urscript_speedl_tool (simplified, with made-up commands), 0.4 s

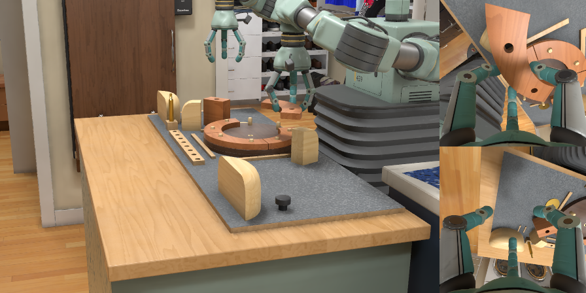R 15 278 2000, 0 100 0, 2 0 -100, 78, tips 0 -47 147, 41 24 146, -41 23 147. L 180 335 1531, 0 100 0, -94 0 -33, 50, tips 0 40 147, 25 -16 145, -25 -16 145. Base. Camera 479, 0 28 96, 100 0 0

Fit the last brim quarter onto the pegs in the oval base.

right: speedl(in_tool([0.000, -0.001, 0.000, 0.00, 0.00, 0.00]), a=5)
right: rq_move(114)
right: set_thumb([0.000, 0.000, 0.000])
right: set_index([0.000, 0.000, 0.000])
right: set_middle([0.000, 0.000, 0.000])
left: speedl(in_tool([-0.220, -0.046, 0.022, -0.01, -0.01, -0.63]), a=5)
left: rq_move(193)
left: set_thumb([0.000, 0.000, 0.000])
left: set_index([0.000, 0.000, 0.000])
left: set_middle([0.000, 0.000, 0.000])
set_base([0.000, 0.000, 0.000])
